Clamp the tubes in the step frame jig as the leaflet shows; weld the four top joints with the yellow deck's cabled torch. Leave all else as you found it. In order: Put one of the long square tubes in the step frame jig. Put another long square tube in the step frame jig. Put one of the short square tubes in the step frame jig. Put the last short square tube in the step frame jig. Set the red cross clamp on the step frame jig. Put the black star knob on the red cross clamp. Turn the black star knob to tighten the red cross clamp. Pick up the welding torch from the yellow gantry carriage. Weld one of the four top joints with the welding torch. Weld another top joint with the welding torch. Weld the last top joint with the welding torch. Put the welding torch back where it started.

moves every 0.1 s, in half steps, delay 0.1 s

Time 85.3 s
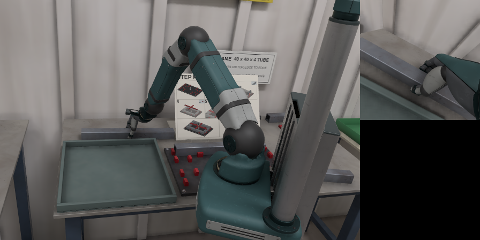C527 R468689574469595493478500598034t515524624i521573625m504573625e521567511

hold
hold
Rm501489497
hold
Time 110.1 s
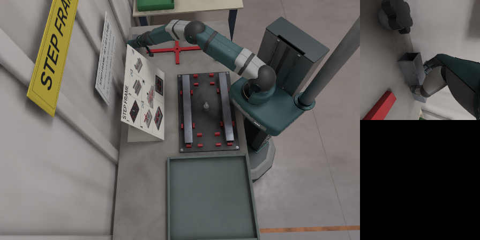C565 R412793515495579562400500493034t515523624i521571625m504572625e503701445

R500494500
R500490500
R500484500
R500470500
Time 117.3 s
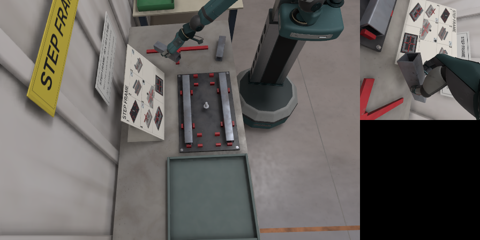C565 R468765472450578537440500420034t515522624i521571625m504572625e580672494

R548496391500482500500
R548496391499482501500
R548496391499482501500
R548496391500482500500
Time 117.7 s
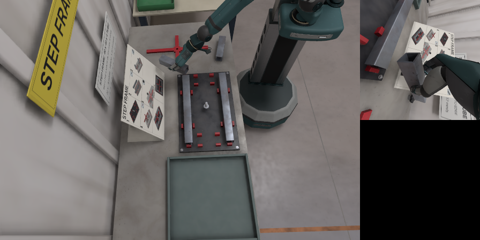C565 R478765446445578529452499412034t515522624i521571625m504572625e584670486

R548496391500482500500
R548496391500482500500
R548496391500482500500
R548496391500482500500
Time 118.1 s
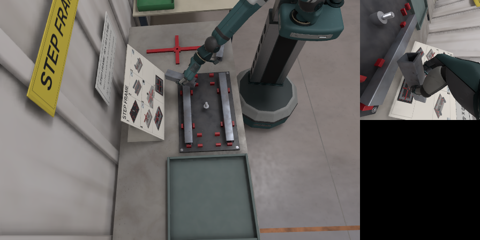C565 R487765427442578523463500407034t515522624i521571625m504572625e588670478

R548496391500482500500
R548496391500482500500
R548494391499482501500
R548494391499482501500
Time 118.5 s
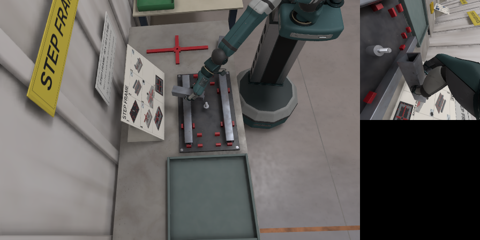C565 R496765404440578515476500403034t515522624i521571625m504572625e591673469

R548494391500482500500t501528491
R548494391500484500500
R548496394499484501500
R548496394499484501500
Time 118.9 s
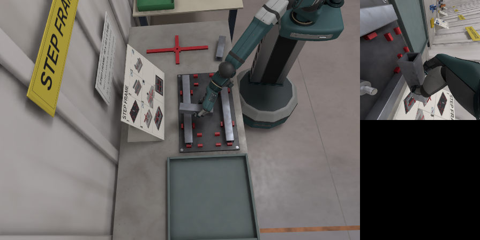C565 R506765379438578506489500401034t515522624i521571625m504572625e594678460

R548496394499484501500
R545496399499486501500
R537494417500488500500
R528494440500492500500
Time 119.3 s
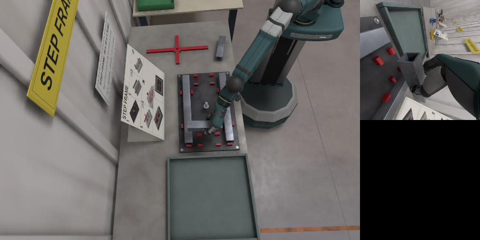C565 R514765361438578501498500400034t515522624i521571625m504572625e597687451

R516494468
R509494489499498501500
hold
hold
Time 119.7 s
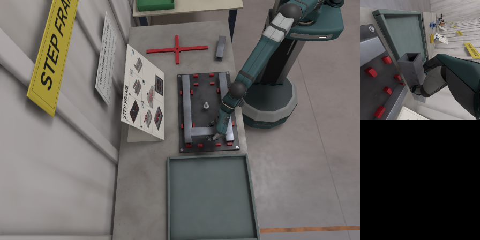C565 R516765357438578499500499400034t515522624i521571625m504572625e597689449

R506518500496502501500
R508540500493502501500
R510556502
R506550500496500501500
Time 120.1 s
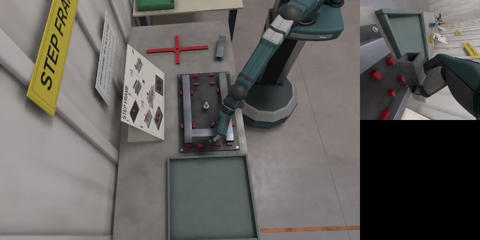C565 R517772356437578498499496400034t515522624i521571625m504572625e597691448

R504544502
R501532501
R501526501
R501526501
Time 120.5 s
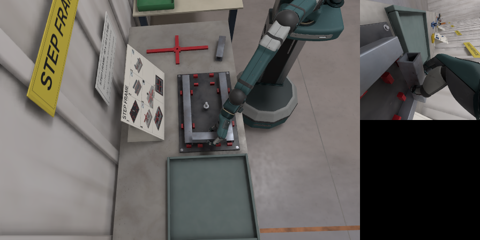C565 R517782356437578497499495400034t515522624i521571625m504572625e596696447

R501528501
R499528501
R500538503t502529491
R500540500
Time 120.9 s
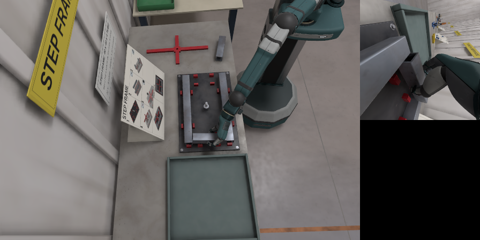C565 R517787357437578497499495400034t514520624i521569625m504570625e595700446

R502516496t503530491i500485496
hold
hold
R501498499
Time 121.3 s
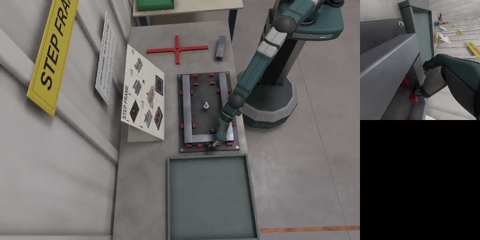C565 R517789357437578497499495400034t514520624i522569625m504570625e595702446

hold
Rt505531490m500491497
hold
R501500499
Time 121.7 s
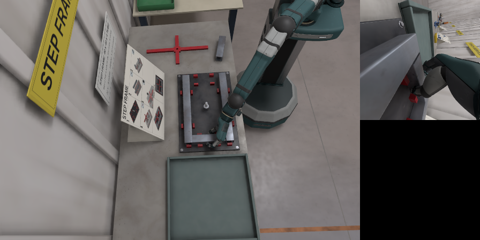C565 R517789357437578497499495400034t514521624i522569625m504570625e595702446

R503502497
R503504497
hold
Rt505530491
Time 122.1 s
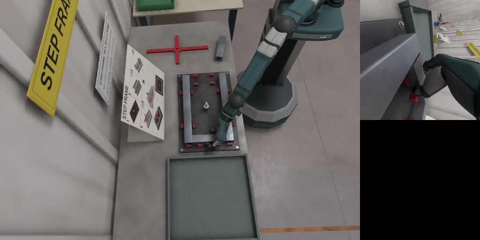C565 R517790357437578497499495400034t514521624i522569625m504570625e595702446

hold
hold
R501502499t503516497i499492498m500495499
R500496500500500500500t500501500i500499500m500499500
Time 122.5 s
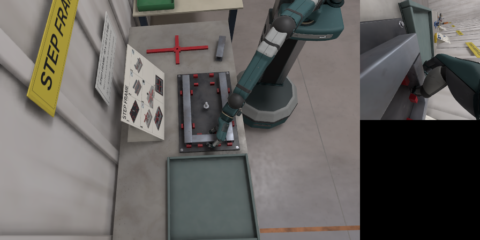C565 R517789357437578497499495400035t514520624i521569625m504571625e595702446

R501478501t500498500i500502500m500502500
R501456501t500496500i500504500m500504500
R501430501t500492500i500510500m500510500
R501418501499502499500t501493500i500510500
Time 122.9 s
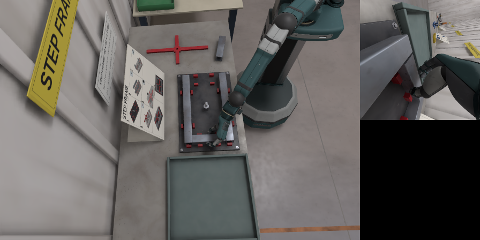C565 R517781357437577497499495400045t514515624i521575625m504576625e596696447

R506414506496506493500t501497500i500506500m500505500
R512420513492510488500
R518438519486516483500
R521460522482522478500
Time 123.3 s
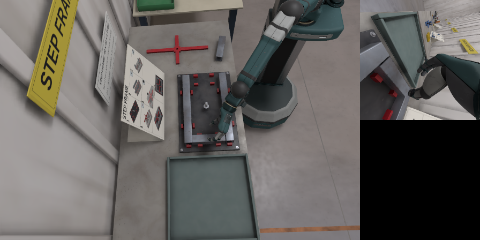C565 R520765359442582496491489401054t515512624i521581625m504581626e599683451

R521478525481524477500t500501500
R521490525481524477500
R522496526481522477500
R523500525481522477500
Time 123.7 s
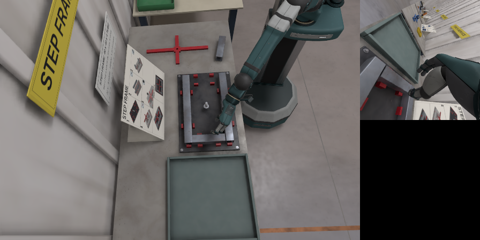C565 R525762365458590492470477407053t515513624i521581625m504581626e601676455

R523500525481524477500
R522500526481524477500
R522500526481524477500
R523502525481522477500
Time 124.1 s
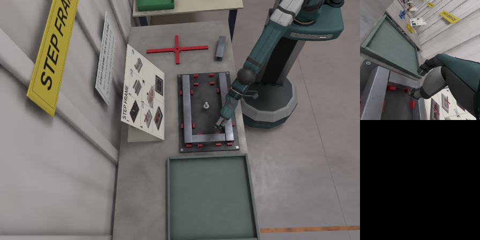C565 R530763369470594485453472416053t515513624i521581625m504581626e603670458

R522502523481522477500
R522502526481522477500
R522502526481524477500
R523502527479524478500
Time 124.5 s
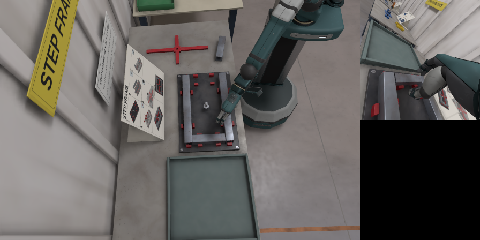C565 R535763374482595476435470430053t515513624i521581625m504581626e605666462

R525502526481522477500
R525502526481522477500
R522502526479522478500
R522504526479522478500
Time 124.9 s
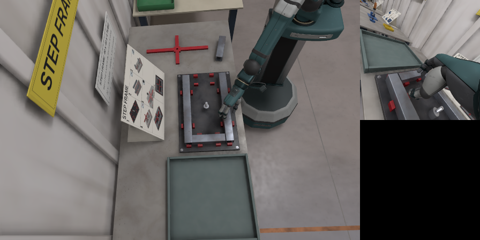C565 R541763379493593463420473446053t515513624i521581625m504581626e607662465

R522504526481522477500
R525504526479522475500
R525502526479522475500
R526504527481522477500
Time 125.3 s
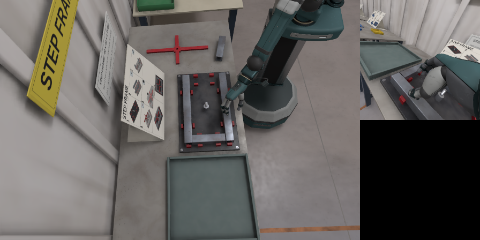C565 R546764384501587451409481464053t515513624i521581625m504581626e609659467

R523504527479522478500
R525504526479522478500
R525504526481522477500
R525504523482520478500
